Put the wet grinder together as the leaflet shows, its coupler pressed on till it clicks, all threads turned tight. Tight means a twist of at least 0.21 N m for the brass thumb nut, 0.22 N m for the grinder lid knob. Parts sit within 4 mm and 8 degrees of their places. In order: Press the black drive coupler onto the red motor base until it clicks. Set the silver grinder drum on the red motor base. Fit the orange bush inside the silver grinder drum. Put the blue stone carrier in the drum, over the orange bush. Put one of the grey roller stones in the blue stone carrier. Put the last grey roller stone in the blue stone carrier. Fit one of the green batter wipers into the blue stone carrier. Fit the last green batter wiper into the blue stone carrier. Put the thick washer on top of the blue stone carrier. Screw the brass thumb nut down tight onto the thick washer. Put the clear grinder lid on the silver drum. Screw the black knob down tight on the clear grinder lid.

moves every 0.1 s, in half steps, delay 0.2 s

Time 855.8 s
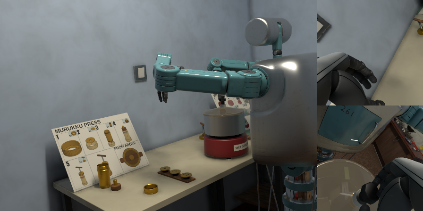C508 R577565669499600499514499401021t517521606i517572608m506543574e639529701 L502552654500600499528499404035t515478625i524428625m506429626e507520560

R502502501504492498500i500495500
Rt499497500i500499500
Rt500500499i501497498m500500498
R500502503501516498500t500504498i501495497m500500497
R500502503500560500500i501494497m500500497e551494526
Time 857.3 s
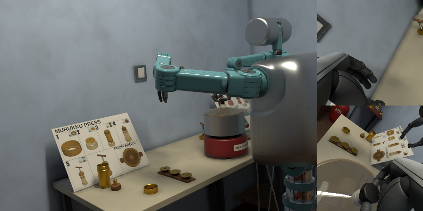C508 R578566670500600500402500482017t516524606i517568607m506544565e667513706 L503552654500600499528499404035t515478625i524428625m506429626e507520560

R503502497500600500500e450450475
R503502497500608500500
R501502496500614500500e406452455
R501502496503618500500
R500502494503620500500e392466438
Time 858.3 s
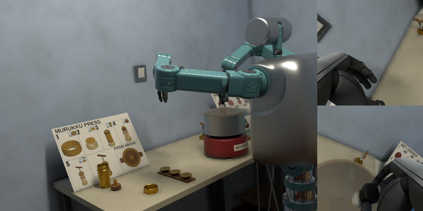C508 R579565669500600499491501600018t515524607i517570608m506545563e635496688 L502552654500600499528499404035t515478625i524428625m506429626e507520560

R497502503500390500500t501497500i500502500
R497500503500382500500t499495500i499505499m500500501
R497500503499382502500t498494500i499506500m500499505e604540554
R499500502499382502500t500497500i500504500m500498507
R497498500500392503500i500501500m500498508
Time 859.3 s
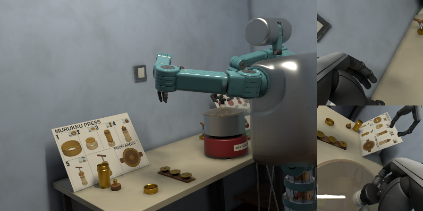C508 R578566669500600500404500472027t516517607i516576607m506543573e666513706 L503552654500600499528499404035t515478625i524428625m506429626e507520560

R498502499500392500500m500500501
R498502499502384501500
R498502496502382501500
R498500496500382500500t501505500i500495500
R500500494500382500500
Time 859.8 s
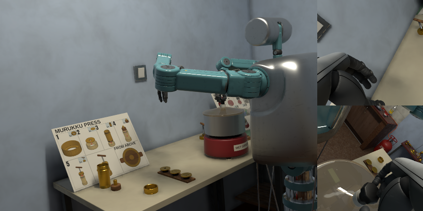C508 R577566669500600500466499406027t516517607i516576607m506543574e651530706 L503552654500600499528499404035t515478625i524428625m506429626e507520560

R501500496503410500500
R500500497503456500500t501503500i501495501e462490480
R500500500503488500500
Rt500498500i500498500
Rt499499499i500498498m500500499
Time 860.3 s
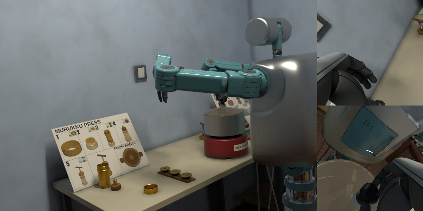C508 R577565668499600499526499404019t517522607i517570608m506543574e635530700 L502552654500600499528499404035t515478625i524428625m506429626e507520560

R500502503501510498500t500503498i501496497m500500497
R500502503501552498500t500505498i501494497
R500502506501594498500m500500497e579500537
R502500507500614500500t501506499i501492498m500500497
R503500505500618500500m500500497
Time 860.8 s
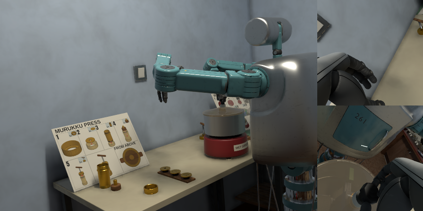C508 R577566669500600500494500400017t516523605i517568606m506544571e643531703 L502552654500600499528499404035t515478625i524428625m506429626e507520560

R503500503499616502500t501505499m500500497e595474522
R503500503499614502500m500500497
R504500501499608502500i501493498m500500497
R504502498499602502500
R504502498499600502500m500500497
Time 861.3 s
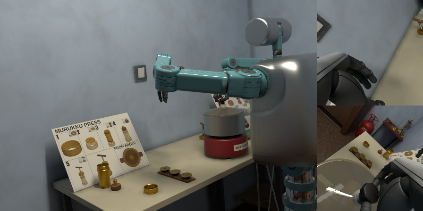C508 R577566670501600500412501452017t516524606i517568607m506544567e664524708 L502552654500600499528499404035t515478625i524428625m506429626e507520560

R504502498500598500500e487474494
R503502497500600500500
R503502497500608500500m500501498
R501502496500616500500
R501502496502620501500e395458459
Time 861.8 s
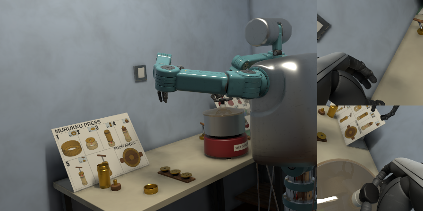C508 R579566670501600499408501538017t516524606i517568607m506544563e659516706 L503552654500600499528499404035t515478625i524428625m506429626e507521560

R500502494503620500500e392456448
R500502494503618500500e402432430
R498502496501606498500t501503499i501495499e420426422
R497500497503568500500t500501500i500499500
R496500499503518500500t500499500i500501500
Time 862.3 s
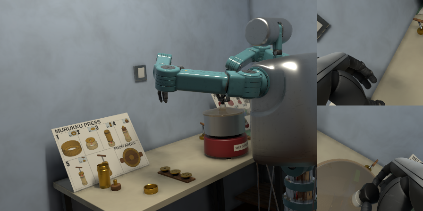C508 R579566669500600499484501599017t515524606i517568607m506545562e636502692 L503552654500600499528499404035t515478625i524428625m506429626e507520560

R496502502500454500500t501498500e531494516
R497502503500408500500t501497500i500501500
R499502504500386500500t501497500i500502500
R500502503500382500500t499495500i499506500m500499503e603530555
R499500502499382502500t498495500m500499507
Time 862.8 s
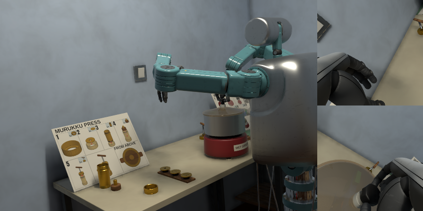C508 R579566669500600500445500584021t516521606i517571607m506545562e645501697 L502552654500600499528500404035t515478625i524428625m506429626e507520560

R497498500499384502500t500497500m500499509
R496498502499394502500i500501500e571530522
R496500502499404502500m500500505
R496498502499408502500t501501500
R497500500499410502500m500500503
